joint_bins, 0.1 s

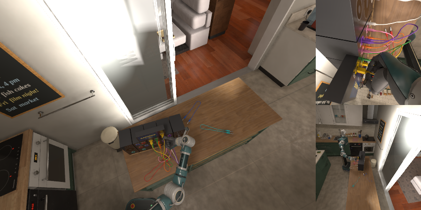R joints 48 49 -16 52 -80 102 -75, 595 -354 1150, 31 95 3, -14 7 -99, 0, tips 17 35 106, 20 51 107, 7 45 63, -10 43 56, -22 42 51. Torso joints 846. Base. Camera 237 -470 2213, 53 11 -84, -2 -99 -14

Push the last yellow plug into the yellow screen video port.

128 128 128 128 128 128 128 1 128 128 128 128 128 128 128 128 128 128 128 128 128 128 128 128 128 128 128
